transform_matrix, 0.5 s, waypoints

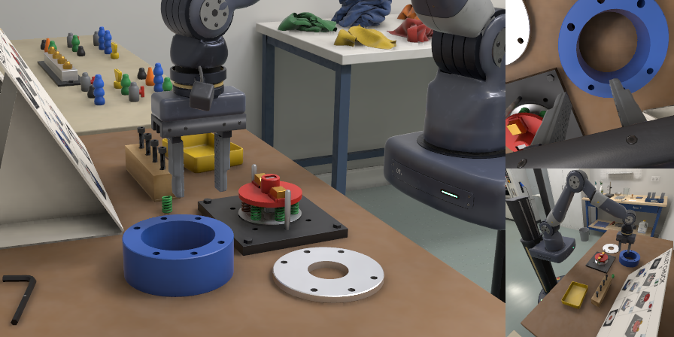R 590 56 965, 1 0 -100, 99 -13 1, 47. Base. Camera 1043 947 1329, -48 -81 -33, -86 51 0
matrix: 0.128 0.992 0.006 0.590 0.992 -0.128 0.003 0.056 0.004 0.006 -1.000 0.965; gripper: 0.047
base: 0.000 0.000 0.000

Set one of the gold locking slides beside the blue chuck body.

matrix: 0.128 0.992 0.001 0.493 0.992 -0.128 -0.001 0.001 -0.001 0.001 -1.000 0.964; gripper: 0.031
